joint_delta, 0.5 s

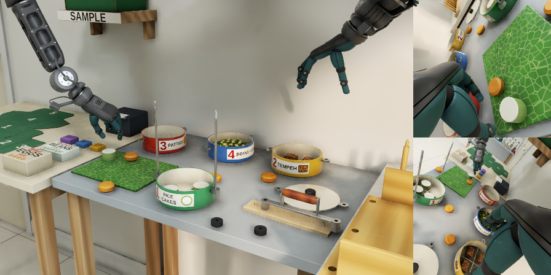R joints -5 76 -32 122 93 -48 -69, 299 -260 1041, 0 0 -100, 0 100 0, 96, tips 15 -12 123, 21 106 124, 4 106 125, -13 107 122. L joints -16 72 -67 97 -122 -22 120, 159 355 838, 39 10 -92, -25 97 0, 27, tips 15 -18 124, 15 -76 125, 6 -43 74, -10 -40 66. Torso joints 605. Base. Camera -814 -603 1294, 80 50 -33, 53 -85 0

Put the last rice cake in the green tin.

Rt500500500 L496493500489505490493505t500505500i500496500m500500499r500500500 B500500500
